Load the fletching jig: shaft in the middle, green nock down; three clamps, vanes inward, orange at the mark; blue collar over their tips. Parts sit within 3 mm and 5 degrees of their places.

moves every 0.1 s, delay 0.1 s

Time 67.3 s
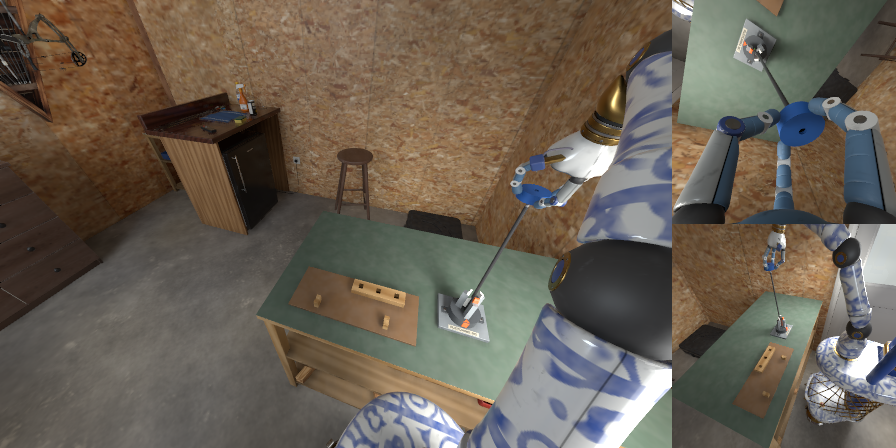C540 R607569355508597524530475592046t500486647i535520647m466520647e559543281

R500515498
R500511499
R500509499
R500506499
R500503499
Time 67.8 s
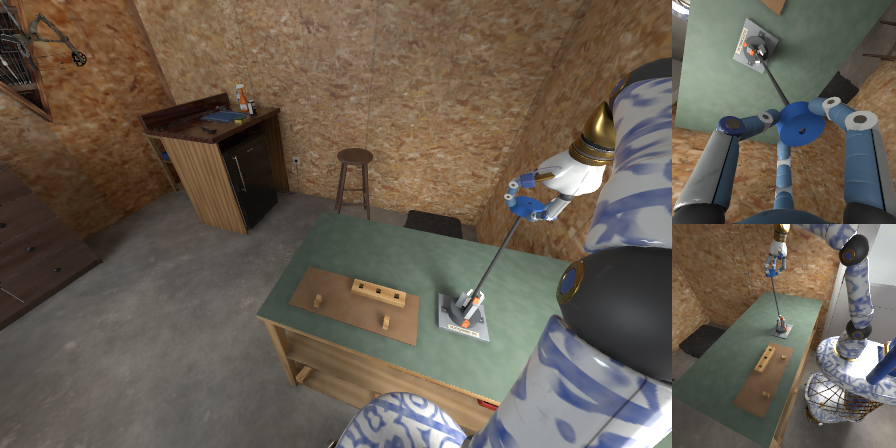C540 R607576354508597524530475592046t500486647i535520647m466520647e557541276

hold
hold
hold
R500504500
R499509499
R499517498
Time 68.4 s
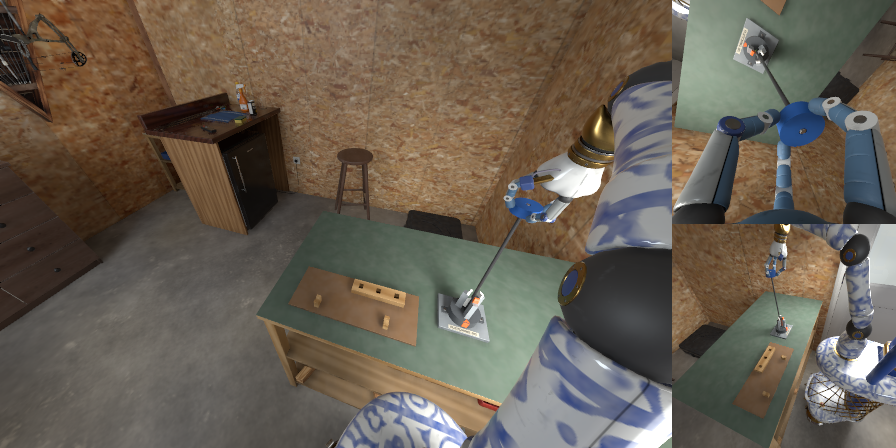C540 R607577354508597524530475592046t500486647i535520647m466520647e556540275

R498526496500500501500
R497536494
R497542493501500500500
R497546492
R497548491501500499500
